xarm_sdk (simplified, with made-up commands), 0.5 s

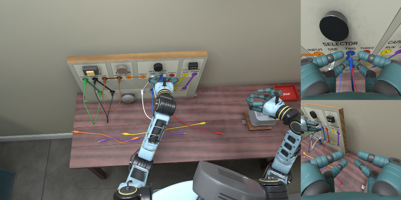R 469 -291 1140, 79 45 -43, 50 -87 0, 25, tips 19 -21 109, 19 21 110, -19 17 131, -19 -16 131. L 619 72 1071, 89 -5 -45, -5 -100 0, 25, tips 19 20 109, 19 -21 109, -19 -11 132, -19 11 133. Base. Camera 29 167 1996, 46 -3 -89, -6 -100 0
right.set_servo_cartesian([469.4, -291.1, 1140.1, -179.9, -64.8, 29.7])
right.set_gripper_position(190)
right.move_thumb(18.6, -20.6, 109.2)
right.move_index(18.6, 20.5, 109.5)
right.move_middle(-18.6, 16.6, 131.1)
right.move_ring(-18.6, -16.5, 130.9)
left.set_servo_cartesian([618.9, 72.5, 1071.4, -179.4, -63.1, -3.6])
left.set_gripper_position(193)
left.move_thumb(18.6, 20.4, 109.4)
left.move_index(18.6, -21.1, 109.4)
left.move_middle(-18.6, -10.8, 131.7)
left.move_ring(-18.6, 11.4, 132.6)
base.move(0.0, 0.0, 0.0)

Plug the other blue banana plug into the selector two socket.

right.set_servo_cartesian([469.0, -291.1, 1140.2, -179.9, -64.8, 29.7])
right.set_gripper_position(191)
right.move_thumb(18.6, -21.0, 108.9)
right.move_index(18.6, 20.5, 109.7)
right.move_ring(-18.6, -16.7, 131.5)
left.set_servo_cartesian([631.9, 72.5, 1071.6, -179.4, -63.1, -3.6])
left.set_gripper_position(192)
left.move_thumb(18.6, 19.9, 108.8)
left.move_index(18.6, -21.3, 109.5)
left.move_middle(-18.6, 3.4, 125.2)
left.move_ring(-18.6, -2.2, 126.9)
